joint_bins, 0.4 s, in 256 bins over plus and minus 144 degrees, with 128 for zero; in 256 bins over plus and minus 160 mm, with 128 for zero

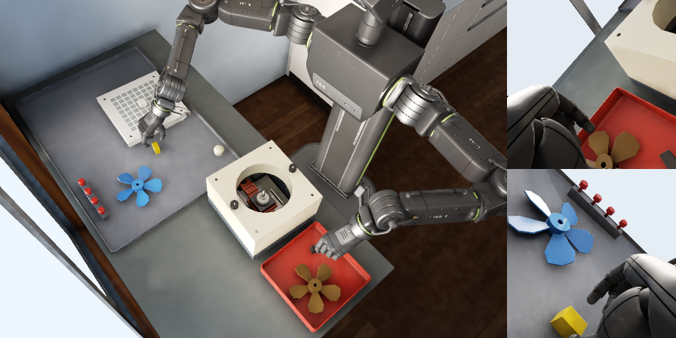R joints 99 59 -115 96 60 -49 59, 591 -319 52, -2 0 -100, 99 -12 -1, 23, tips 12 15 104, 13 63 105, 6 37 62, -8 34 55, -17 33 50. L joints 115 80 -114 119 83 -53 24, 482 298 147, -2 -5 -100, -94 33 0, 27, tips 13 -12 105, 12 -67 105, 5 -37 62, -8 -34 55, -18 -33 49. Torso joints 624. Base. Camera 920 417 1138, -39 -36 -85, -73 68 5

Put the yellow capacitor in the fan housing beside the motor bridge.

128 128 128 128 128 128 128 71 128 128 128 128 128 128 128 128 128 128 128 128 128 128 128 130 127 131 124 130 123 127 86 128 128 128 128 128 128 128 128 128 128 128 128 128 128 128 128 128 128 128
